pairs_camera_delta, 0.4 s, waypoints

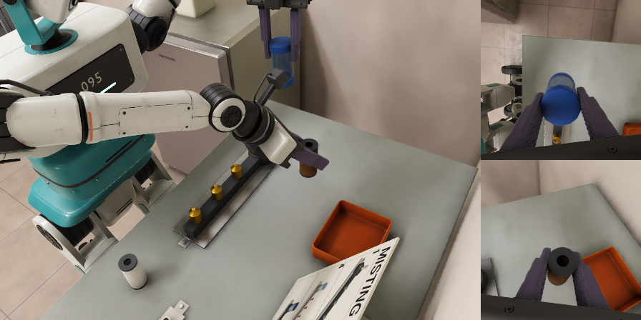R 147 -7 772, 68 28 67, 42 61 -68, 34. L 93 -243 892, 11 71 70, 92 20 -35, 51. Base. Camera 695, -10 -71 -70

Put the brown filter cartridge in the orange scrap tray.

R: position x=+62 y=+88 z=-51 rotation rx=+1.1 ry=+10.7 rz=+10.5 grip=-34 | L: position x=+0 y=+0 z=+0 grip=-10
